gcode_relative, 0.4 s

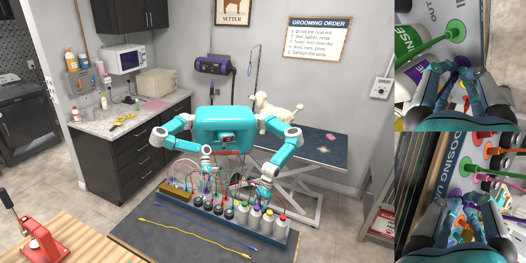R 454 -136 981, 69 4 -72, 54 -70 47, 8, tips 0 -5 122, 16 0 123, 0 16 123, -7 0 123. L 619 136 985, 29 -20 -94, -95 -14 -27, 4, tips 0 4 121, 14 0 121, 0 -14 122, -5 0 123. Base. Camera 1487 -182 1923, -88 0 -48, 0 100 -1

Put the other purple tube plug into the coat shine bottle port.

T1 G91 G1 X-0.5 Y-0.2 Z-1.8 A0.0 B0.0 C0.0 S0.0
T1 M100 (thumb) 0.0 2.5 -2.1
T1 M100 (index) -3.9 0.0 -2.4
T1 M100 (middle) 0.0 -4.3 -2.5
T1 M100 (ring) 4.6 0.0 -3.3
T2 G91 G1 X-0.5 Y0.0 Z-3.1 A0.0 B0.0 C0.0 S0.0
